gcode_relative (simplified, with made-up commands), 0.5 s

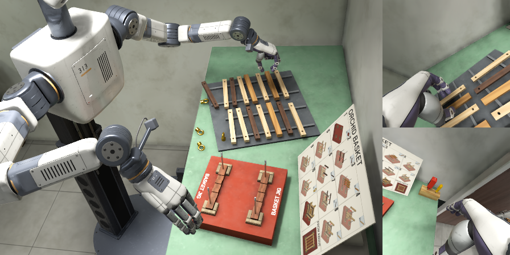R 599 -302 428, 0 0 -100, 100 0 0, 96, tips 15 -12 123, 21 106 124, 4 106 125, -13 107 122, -28 104 102. L 467 578 174, 0 -1 -100, -84 -55 0, 27, tips 15 -26 124, 23 -68 126, 6 -68 126, -10 -40 66, -22 -39 60. Base. Camera 968 -679 1198, -43 57 -70, 86 49 -12

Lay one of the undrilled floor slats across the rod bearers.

T2 G91 G1 X-4.1 Y50.3 Z-86.4 A0.3 B0.3 C1.9 S27.6
